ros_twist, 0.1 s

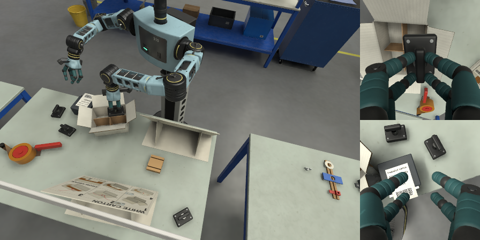R 466 -355 1014, 50 5 -87, 10 -99 0, 34, tips 19 -25 131, 19 25 131, -19 25 131, -19 -25 131. L 446 20 1049, 8 -8 -99, 59 80 -2, 10, tips 19 13 130, 19 -14 130, -19 -12 130, -19 14 130. Base. Camera 762 636 1835, -49 -31 -81, -62 78 8

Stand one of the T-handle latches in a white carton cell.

right_twist: {linear: {x: 0.000, y: 0.000, z: 0.000}, angular: {x: 0.00, y: 0.00, z: 0.00}}
right_gripper: {position: 0.034}
right_thumb: {thumb_x: 0.000, thumb_y: 0.000, thumb_z: 0.000}
right_index: {index_x: 0.000, index_y: 0.000, index_z: 0.000}
right_middle: {middle_x: 0.000, middle_y: 0.000, middle_z: 0.000}
right_ring: {ring_x: 0.000, ring_y: 0.000, ring_z: 0.000}
left_twist: {linear: {x: -0.088, y: -0.158, z: -0.145}, angular: {x: 0.08, y: 0.24, z: -0.14}}
left_gripper: {position: 0.000}
left_thumb: {thumb_x: 0.000, thumb_y: 0.000, thumb_z: 0.000}
left_index: {index_x: 0.000, index_y: 0.000, index_z: 0.000}
left_middle: {middle_x: 0.000, middle_y: 0.000, middle_z: 0.000}
left_ring: {ring_x: 0.000, ring_y: 0.000, ring_z: 0.000}
cmd_vel: {linear: {x: 0.000, y: 0.000}, angular: {z: 0.00}}
